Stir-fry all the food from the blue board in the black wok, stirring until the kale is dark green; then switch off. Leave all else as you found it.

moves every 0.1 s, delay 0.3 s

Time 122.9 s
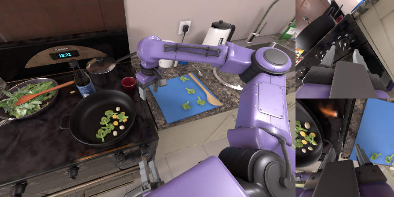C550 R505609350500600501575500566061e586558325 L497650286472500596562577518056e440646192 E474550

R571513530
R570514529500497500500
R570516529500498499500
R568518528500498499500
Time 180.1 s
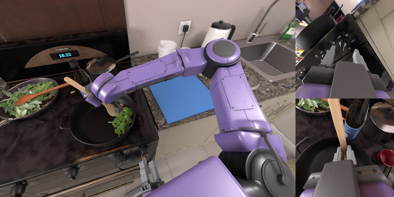C550 R439606339447570548546476586016e549552331 L497650286472500596562577518056e440646192 E474550

R469473463502480503500e488498498
R467475474503476505500
R467479484504474507500
R470483490504474509500
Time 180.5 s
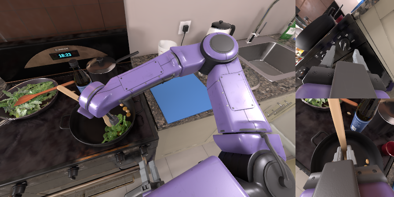C550 R436602325445571543539476589016e544548330 L497650286472500596562577518056e440646192 E474550

R472486493505474510500
R469489492505478513500e502525508
R466493487505482515500e493527507
R468506475504488514500e482530505
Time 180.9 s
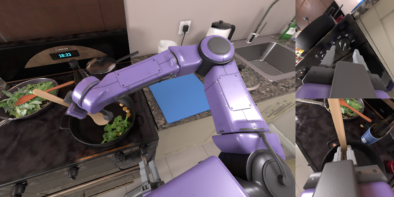C550 R426596320431566530517475595016e544552331 L497650286472500596562577518056e440646192 E474550

R475518462503493511500
R493524451501493504500
R512523447499491496500
R527518449499486491500
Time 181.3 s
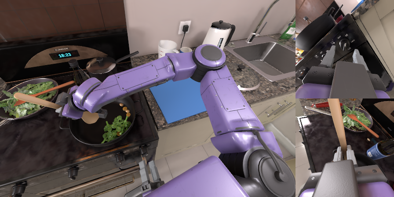C550 R417596314419554520505472596016e540559332 L497650286472500596562577518056e440646191 E474550

R535513456498481489500e517489500
R537511464499478489500e524490501
R537509472499475490500e530493502
R538507480500474491500e533494501
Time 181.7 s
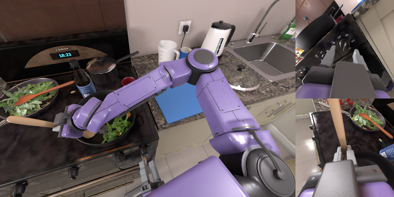C550 R422602300419558511493472596016e540559333 L497650286472500596562577518056e440646192 E474550

R541506487500474491500e537498501
R547506501501477491500e546505501
R551505516501481492500e552510499
R543501532501488493500e549512498
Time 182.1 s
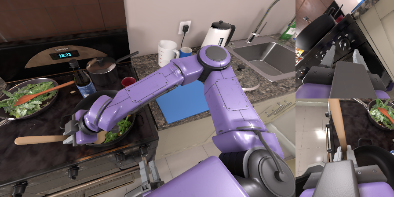C550 R433605292426566491466474591016e549558333 L497650286472500596562577518056e440646192 E474550

R528495544500496496500
R503484546500506499500
R481476543499516502500
R465473536500522504500
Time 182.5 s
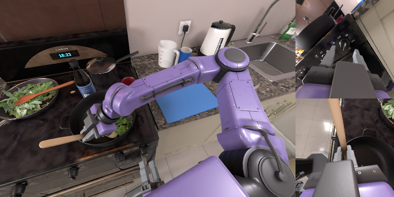C550 R446606299433572481451476584016e563561333 L497650286472500596562577518056e440646192 E474550

R457475531500525506500e469477498
R456480527500526508500e466481498
R456483524500526510500
R455485521501525512500
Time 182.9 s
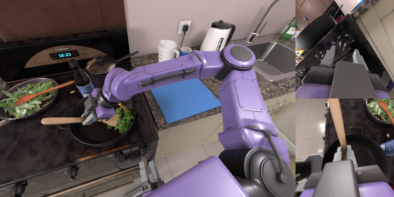C550 R439599311429570493467476591016e560555332 L497650286472500596562577518056e440646192 E474550

R453488519502522514500
R453498516503516517500
R460511512504510518500
R486522504502504509500
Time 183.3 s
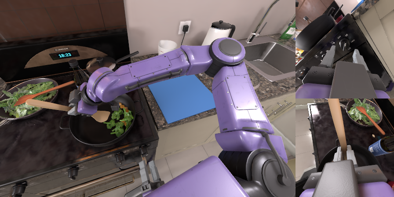C550 R425595317423562512494474596016e549551331 L497650286472500596562577518056e440646192 E474550

R516528496499501498500e508511504
R544526489496500487500e524493500
R559523484495500481500
R564517483495500479500
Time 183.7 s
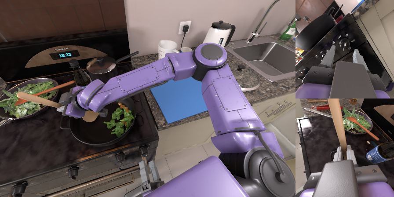C550 R418599320417553520505471596016e544557332 L498650286472500596562577518056e440646191 E474550

R557511485495500480500
R529494492
R497477500498500494500e495483494
R466469507501500504500e478492497
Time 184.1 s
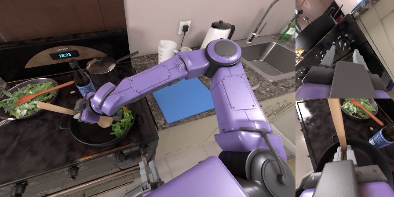C550 R435605316429568517500475597016e553551331 L497650286472500596562577518056e440646192 E474550

R449469511503500511500e470501500
R449475512504500516500
R458480510504500516500
R474487507503500513500
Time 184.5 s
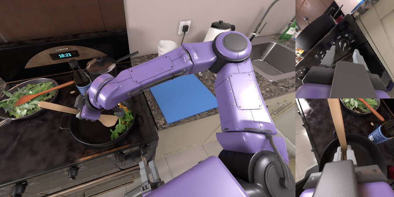C550 R431598317430570517499476597016e550548330 L497650286472500596562577518056e440646192 E474550

R486492503
hold
hold
hold
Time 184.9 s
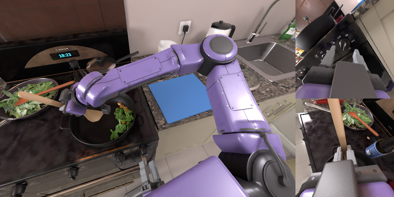C550 R421594319421559519503473596016e544550330 L497650286472500596562577518056e440646192 E474550

hold
R501501500500501495500
R500502503500502492500
R498507517501503495500
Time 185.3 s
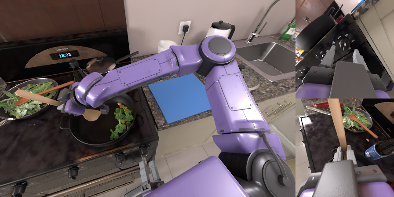C550 R420593319420557519504472596016e544550331 L497650286472500596562577518056e440646192 E474550

R497513533502503500500
R506522545501502501500e513520508
R518527551500503499500e522521509
R529525546498508494500
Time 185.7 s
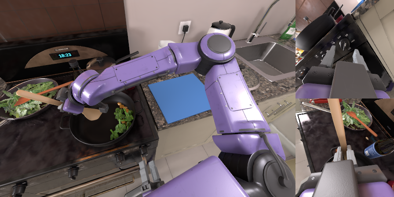C550 R420595323424561521504472596016e543549330 L497650286472500596562577518056e440646192 E474550

R533519539497514491500
R532513529496520489500
R528509521496524489500
R524508516496526490500
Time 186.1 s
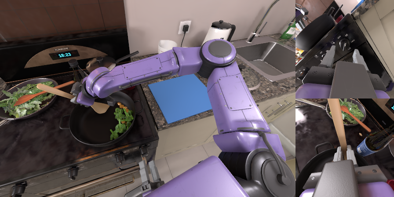C550 R426602336427564525509472596016e548553331 L497650286472500596562577518056e440646191 E474550

R522507511496527491500e488483493
R524507499495526492500
R526507484495524492500
R521506464495518493500
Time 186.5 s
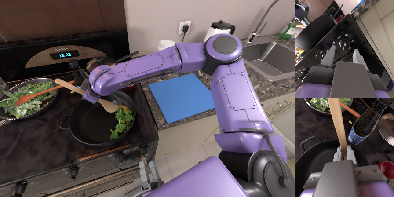C550 R434605342442572539530475592016e547548330 L497650286472500596562577518056e440646192 E474550

R511502450496511494500e481477486
R494489447498499497500e482482488
R480478452500488500500e486490492
R469472464502479503500e492499498
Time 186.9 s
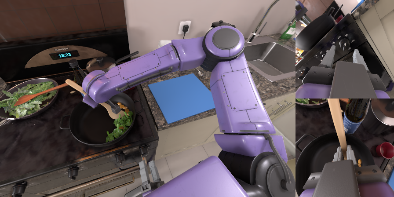C550 R440607335457578546547476585016e543542326 L497650286472500596562577518056e440646192 E474550

R465473474503474505500e496507503
R466478484504473507500e500515508
R469482489504473509500
R472485493505474511500
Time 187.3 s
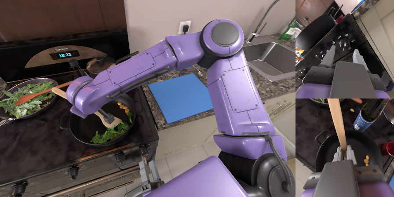C550 R433600323450577539534476591016e540540325 L497650286472500596562577518056e440646192 E474550

R472487493505476513500
R469497484505482515500e495524509
R467508472505489515500e482524506
R478520458502494509500e476518502
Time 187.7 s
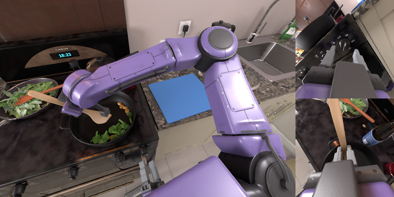C550 R424595320434570527511474596016e541545328 L497650286472500596562577518056e440646192 E474550

R494525448500495502500e479509499
R513523446499491495500e492500498
R527518450498485491500e507495500
R535513458499479489500e518495502
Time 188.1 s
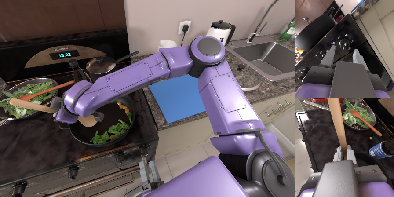C550 R417599310424561522504471596016e536551329 L497650286472500596562577518056e440646191 E474550

R538510466499476489500e525498504
R538509473499474490500e530503506
R539508480499474491500e533508507
R545507493500475491500e540512507
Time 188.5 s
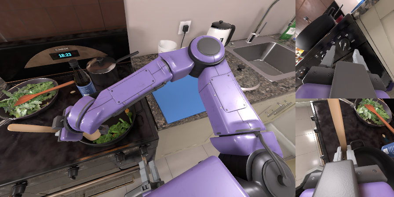C550 R425603296428569508484472595016e538550329 L497650286472500596562577518056e440646192 E474550

R550507506500478491500e549516507
R550505524501483492500e553518505
R542502538501489494500e548518502
R517491545500501497500e528505499
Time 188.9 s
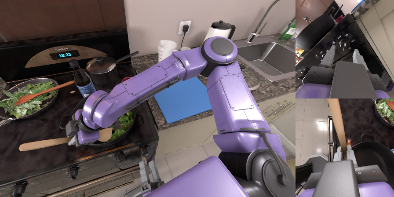C550 R438606293435575491458475587016e550552332 L497650286472500596562577518056e440646192 E474550

R492479546500512500500e505493497
R469472541500521503500e484482496
R457472535500525505500
R454477529500526507500
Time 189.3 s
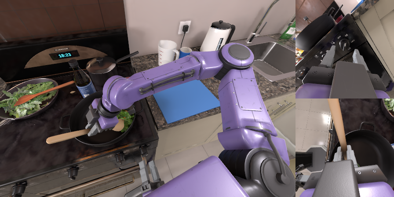C550 R446605304439578487453477585016e560556332 L497650286472500596562577518056e439646191 E474550

R455482526500527509500
R456485523501526511500e464481492
R455487520502525514500e463486492
R452495517503519518500e464499496
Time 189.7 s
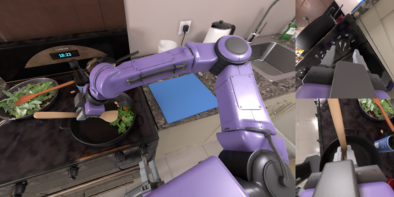C550 R434597314434575503477475594016e552549330 L497650286472500596562577518056e440646192 E474550

R454504514504512520500e469513501
R477517506502506512500e484516504
R507527498500502500500e501509504
R538528490497500489500e517496501
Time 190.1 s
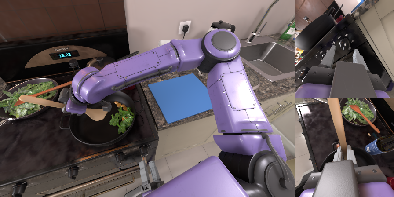C550 R420595320426564521502472596016e541547329 L497650286472500596562577518056e440646192 E474550

R557525486496500482500e528487498
R565520483495500479500e532482495
R562514484495500479500e530482494
R534497491e515483493
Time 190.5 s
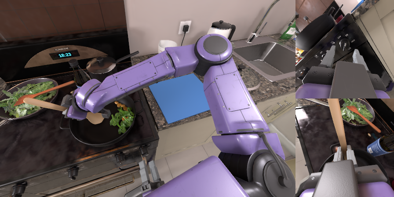C550 R425603318428566521503473596016e544548329 L497650286472500596562577518056e440646191 E474550

R500478500498500493500e497486493
R467468508500500503500e480492495
R448467512502500511500e471499497
R447474511504500516500e474505500
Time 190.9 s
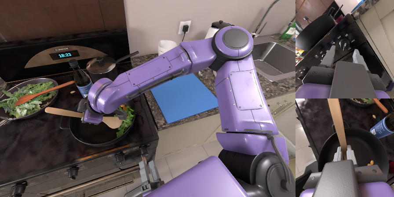C550 R438604315440578518499476597016e550543328 L497650286472500596562577518056e439646192 E474550

R457480510504500517500
R473487506503500513500
hold
hold
